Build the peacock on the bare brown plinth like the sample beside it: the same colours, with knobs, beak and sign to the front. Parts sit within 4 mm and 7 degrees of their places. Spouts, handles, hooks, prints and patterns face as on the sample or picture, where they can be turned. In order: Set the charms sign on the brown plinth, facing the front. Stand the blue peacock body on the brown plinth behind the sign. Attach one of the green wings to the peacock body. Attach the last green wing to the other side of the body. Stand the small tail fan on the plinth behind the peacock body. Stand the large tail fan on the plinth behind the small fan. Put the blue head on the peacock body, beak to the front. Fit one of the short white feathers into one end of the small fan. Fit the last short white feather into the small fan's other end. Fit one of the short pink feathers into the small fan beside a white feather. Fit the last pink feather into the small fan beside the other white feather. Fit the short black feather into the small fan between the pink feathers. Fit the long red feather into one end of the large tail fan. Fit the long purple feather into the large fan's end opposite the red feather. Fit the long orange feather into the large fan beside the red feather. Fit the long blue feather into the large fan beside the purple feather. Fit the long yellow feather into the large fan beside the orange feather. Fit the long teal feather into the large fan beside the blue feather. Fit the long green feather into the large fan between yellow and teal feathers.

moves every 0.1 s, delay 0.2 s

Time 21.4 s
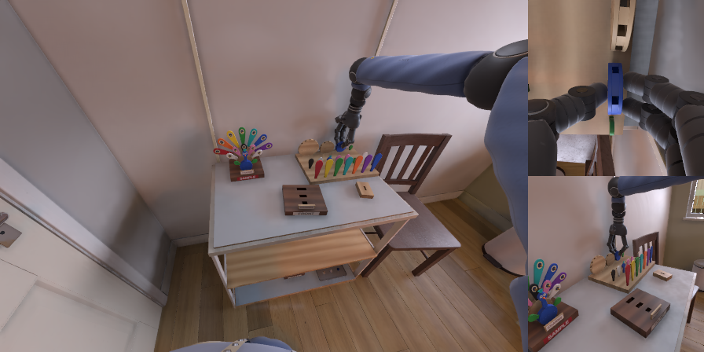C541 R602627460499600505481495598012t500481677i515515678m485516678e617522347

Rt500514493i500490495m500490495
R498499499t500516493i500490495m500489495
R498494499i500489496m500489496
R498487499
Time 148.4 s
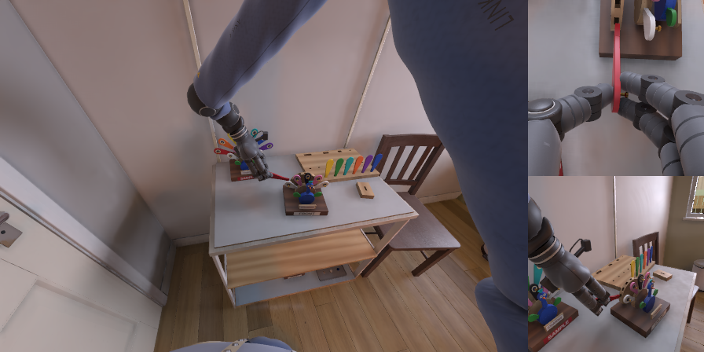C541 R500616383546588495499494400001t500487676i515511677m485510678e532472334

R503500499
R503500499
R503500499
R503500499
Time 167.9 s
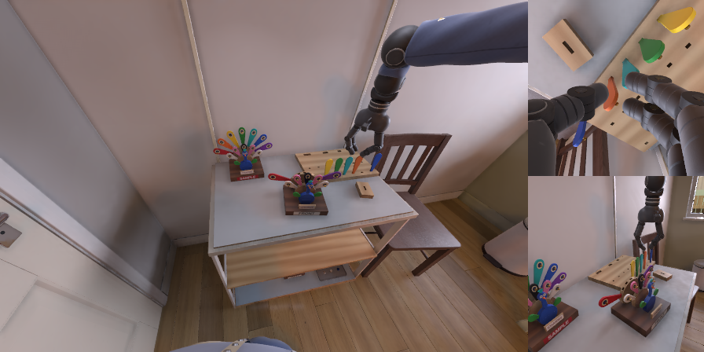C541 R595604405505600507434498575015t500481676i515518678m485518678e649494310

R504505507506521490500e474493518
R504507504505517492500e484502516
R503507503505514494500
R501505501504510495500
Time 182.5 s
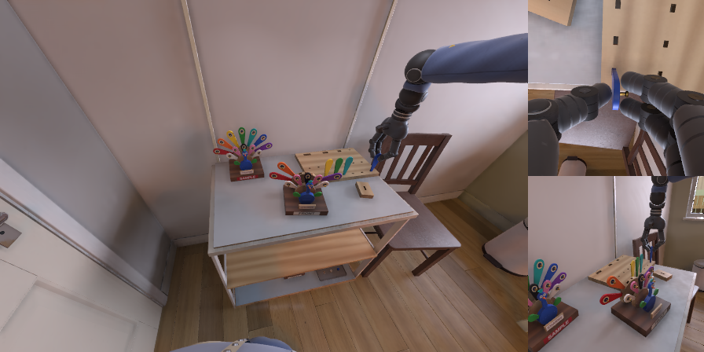C541 R626617416499600503481497598007t500484676i515513678m485515678e654502310

Rt500503499i500498499m500498499
R499498499t500509496i500494497m500494497
R499493499t500515493i500490495m500491495e497497502
R499486499t500515493i500489495m500490496
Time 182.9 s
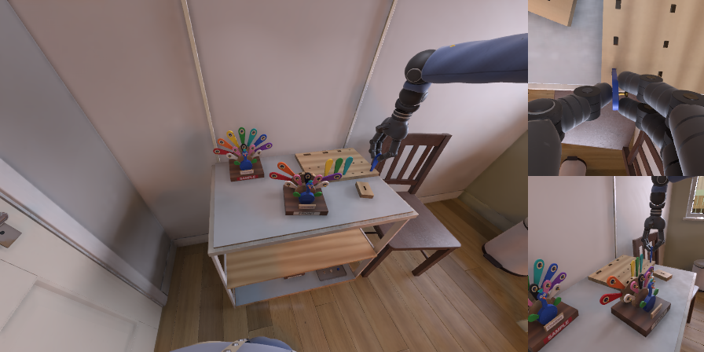C541 R626617416499600503481497598003t500486677i515510678m485513678e654502310

R498478499500497500500t500515493i500488495m500489496
R496473498500493501500
R490469493500482504500
R484469487501472507500e503486486
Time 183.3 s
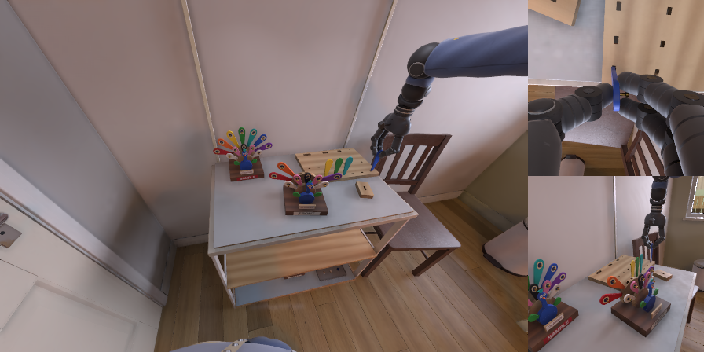C541 R626610416498600503476496597001t500488676i515510678m485512678e653498308

R478472483503465509500e506487483
R475477482504461510500e509494483
R475483482505460510500e516509486
R475486483507460510500
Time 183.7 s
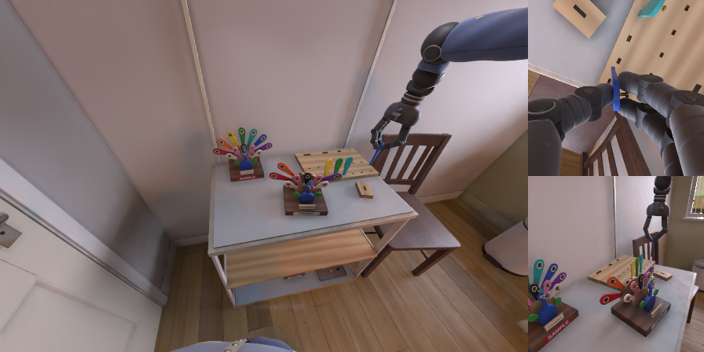C541 R619600411487599503441490580001t500488676i515510678m485512678e655493303

R476489482508460511500e518514486
R476489482510460511500e518518487
R476491483512461512500e518518486
R477493484513462512500
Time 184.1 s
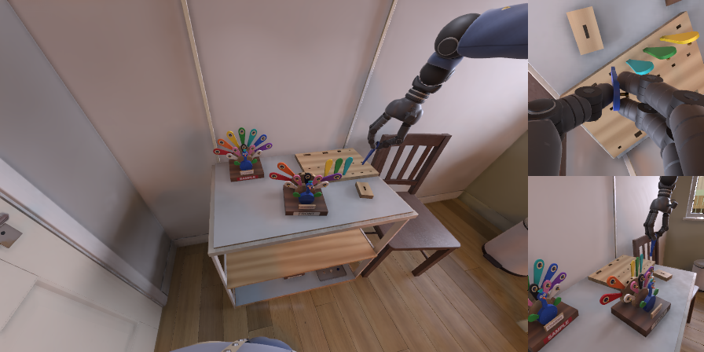C541 R607594403469595501408470527001t500488676i515510678m485512678e663498294

R477494483515463512500e517520488
R476495483516463512500e518524488
R476497483518464512500e517521487
R475498484519465512500e514516487
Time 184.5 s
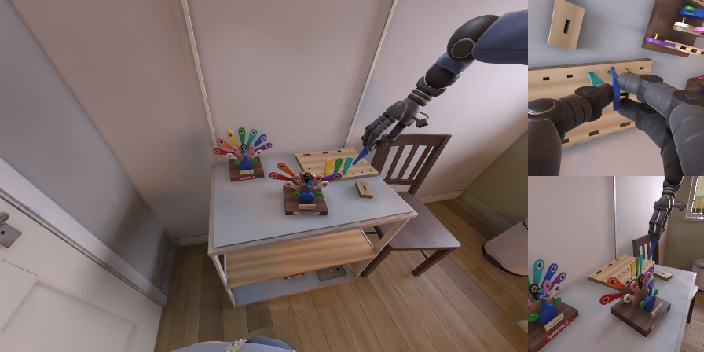C541 R599592397455589500413457477001t500488676i515510678m485512678e668502290

R475501484521466512500e514516486
R473504484522467513500e513518488
R473507485523469513500
R473510487523471512500
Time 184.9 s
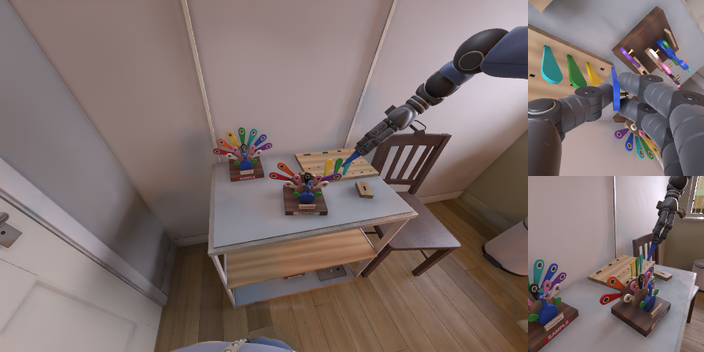C541 R587592390439580498451460422001t500488676i515510678m485512678e675510283

R474512489521475510500
R476513491519479509500
R479514494516484508500
R482514496513488507500
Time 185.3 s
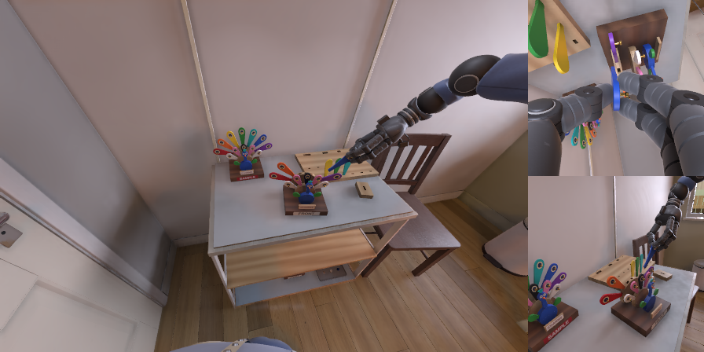C541 R578596386430572496485480403001t500488676i515510678m485512678e678515281

R486510498509492505500
R490507499506495503500
R494502499
R497500499
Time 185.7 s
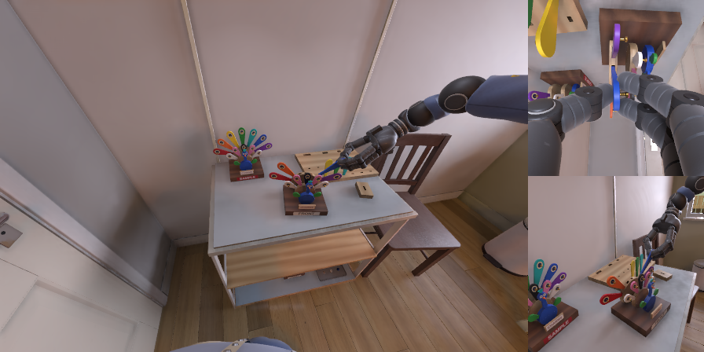C541 R571602384425566496503497400001t500488676i515510678m485512678e680521282

hold
hold
hold
R497501499497502501500
R496502499495503501500
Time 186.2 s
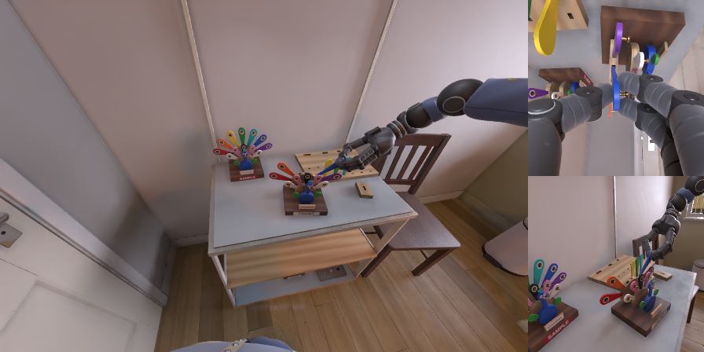C541 R570602384425565496503497400001t500488676i515510678m485512678e680522282

R496502499496502500500
R496501499498501500500e498499503
R496501499
R496501499
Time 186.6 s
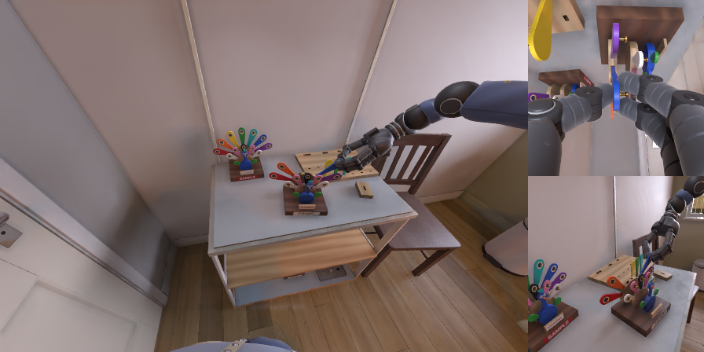C541 R569603384424565495501492400001t500488676i515510678m485512678e680523283

R496500499
R496501499
hold
hold
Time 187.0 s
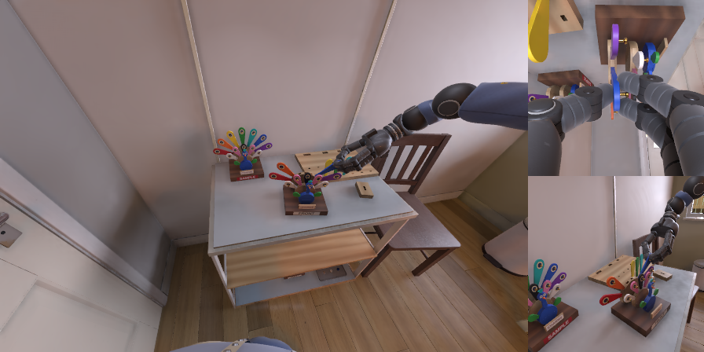C541 R568604384424564494500492400001t500488676i515510678m485512678e679522284

hold
R494500499500500498500
R491501500500500496500
R489501500
R490502499500499497500
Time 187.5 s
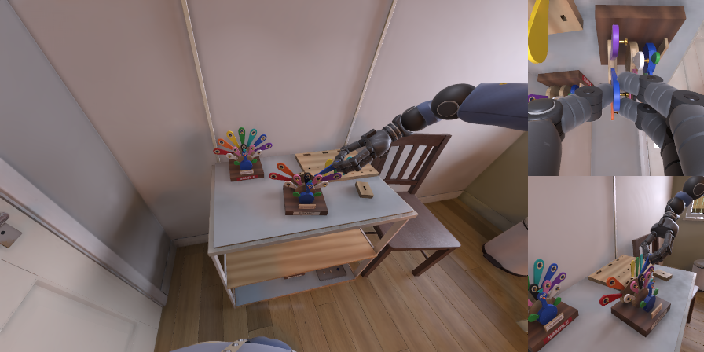C541 R567605384425566494500492400001t500488676i515510678m485512678e678521285

R492503499
R492503499500500499500
R495502499
hold
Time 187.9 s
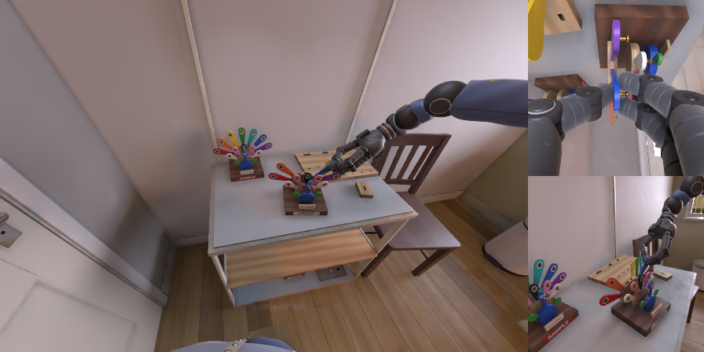C541 R564606384427568494501492400001t500488676i515510678m485512678e677521288

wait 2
R498500499t500507497i500494498m500494498
R499499499t500499500i500499500m500499500
Rt500499500i500501500m500501500
R499499499t500498500i500503500m500503500
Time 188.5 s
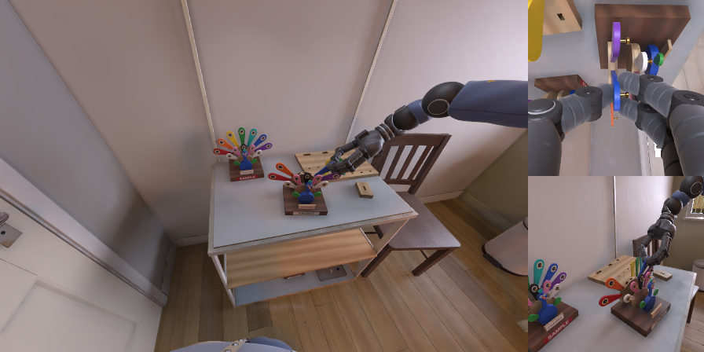C541 R564606384427568494500492400001t500487676i515510678m485512678e677521288

Rt500497500i500504500m500504500
R500497499t500495500i500506500m500505500
R504494499t500496500m500503500
R508489500m500502500
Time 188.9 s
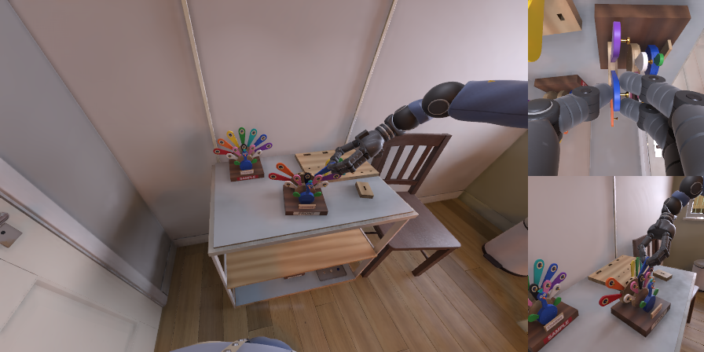C541 R564606384427568494500491400008t500484676i515514678m485515678e677521288

R513484500498502499500
R515482501496505497500
R512484503491511494500e497486497
R507488505486516491500t500499500i500501500m500501500
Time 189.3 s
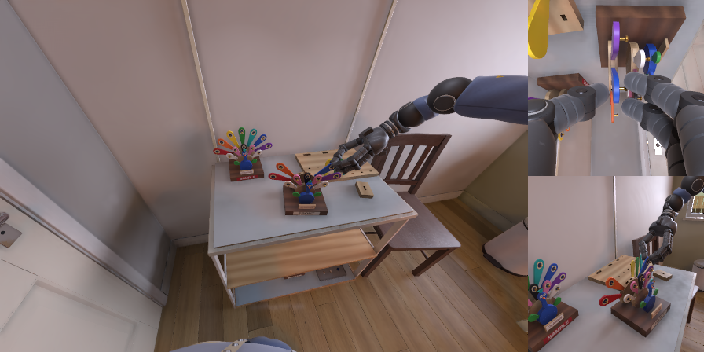C541 R567603384427568494499491400014t500481676i515518678m485518678e677520286

R502492507483520490500
R499494509482522490500
R497495510481525489500
R496496510480528487500
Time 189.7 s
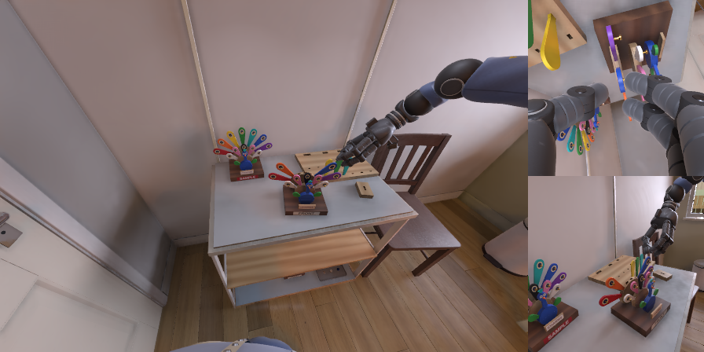C541 R571598387435576496473472408016t500480676i515518678m485519678e674513287

R495496510481531486500e482484520
R494497510482532487500e481483520
R494497509484533487500
R495498509485534487500
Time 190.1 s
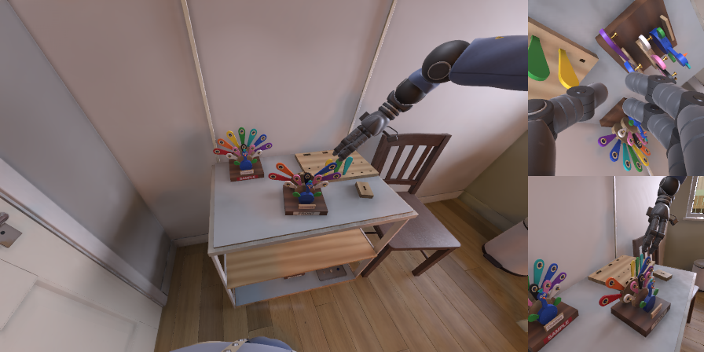C541 R570597392448586498433459438016t500480676i515519678m485519678e667506295

R494499509486535487500
R494500509487535488500e478488522
R494501508489536488500e477488521
R495501508491536488500e477490521
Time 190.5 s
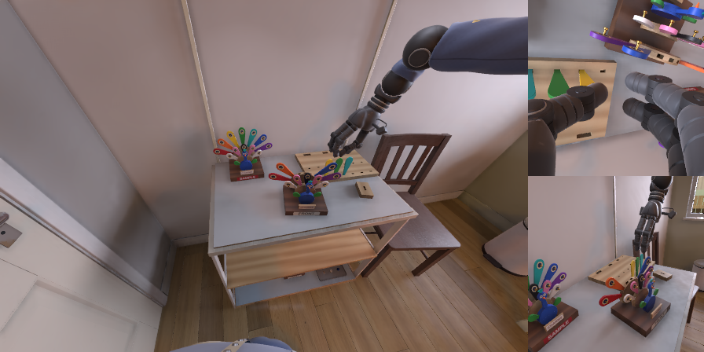C541 R569597395462593500409463480016t500480676i515519678m485519678e661503302

R494502508493537488500e477493522
R494503508494537488500e476494523
R495505508496537489500e473489521
R495506508497537489500e469481518
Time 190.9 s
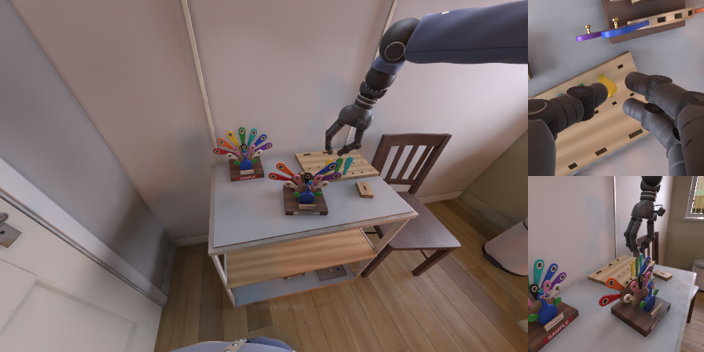C541 R568598399479598502408480533016t500480676i515519678m485519678e652498310

R496507506499536490500e471485518
R496507505501534490500e475492518
R498509503502529492500e475489514
R498509502502525493500e475488512
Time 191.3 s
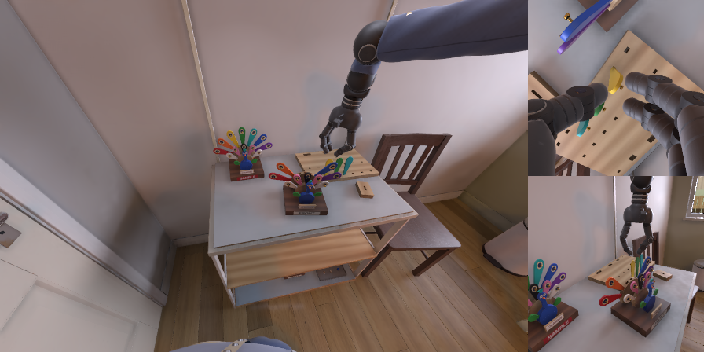C541 R567601403496600503436495577016t500480676i515519678m485519678e640492318

R498507502502521494500e481495511
R498506501502517495500e488502511
R499505500502512497500
R500503500501507498500
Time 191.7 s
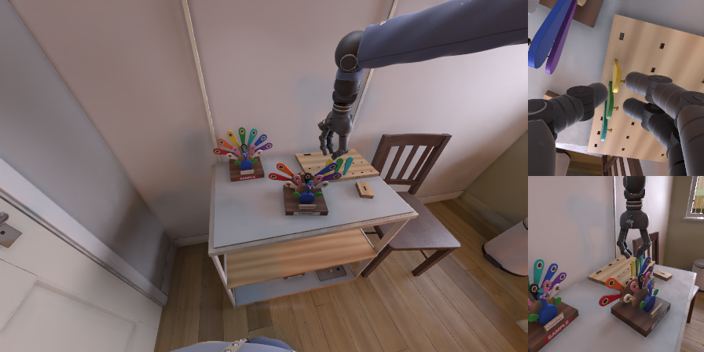C541 R567605404508600505469498595016t500480676i515519678m485519678e630488323

R500501499501504499500
hold
hold
hold
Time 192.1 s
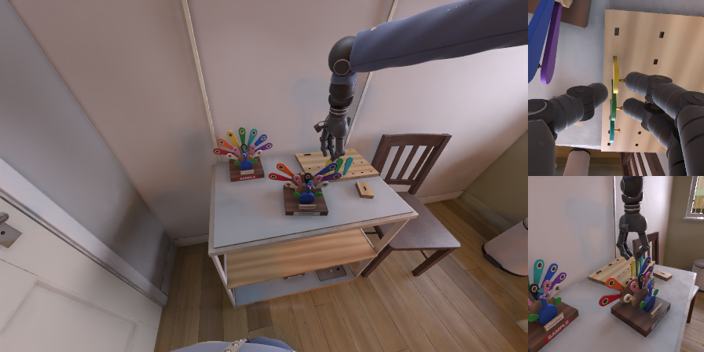C541 R567608404512599505481497598016t500480676i515519678m485519678e629489324

R498506500499499499500
R499513500
R500518500
R502517500
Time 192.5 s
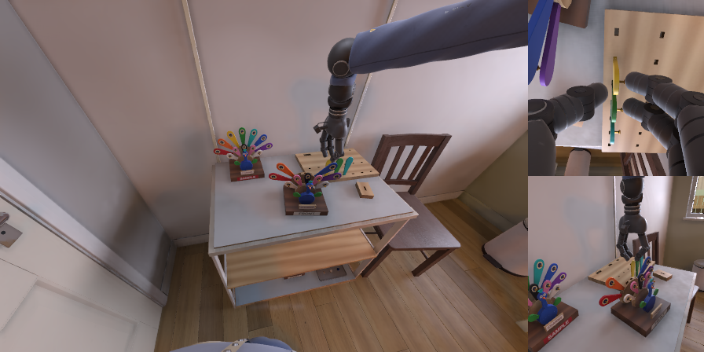C541 R567610405513599505481498598016t500480676i515519678m485519678e628489325

R501513500
R500509500t500504500i500495500m500496500e501506503
R499504500i500494500m500495500e501503501
R499501499t500504500i500494500m500495500e500502501
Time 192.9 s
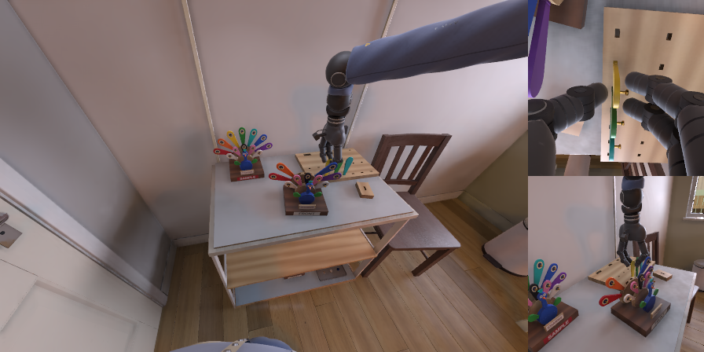C541 R568617405513599504481498598015t500481676i515518678m485518678e628493328

Rt500504500i500494500m500495500
Rt500504500i500494500m500495500
Rt500504500i500494499m500495500
Rt500502499i500497499m500498499
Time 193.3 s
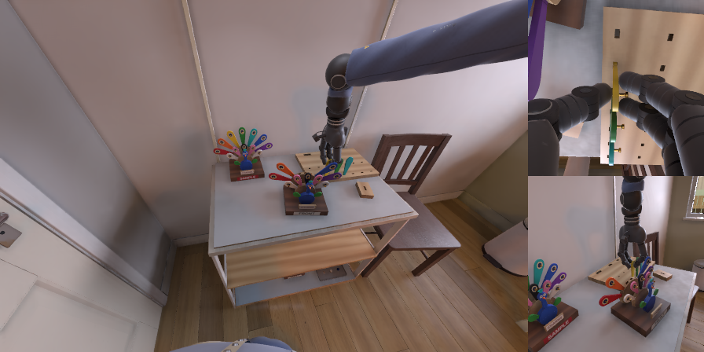C541 R568617405513599505481498598004t500485677i515511679m485512678e628493328

R499498499t500508496i500494497m500494497
R499493499t500514493i500490495m500490495
R499486499500499500500t500515493i500488494m500489495
R499479499500497500500
R497475498499493499500
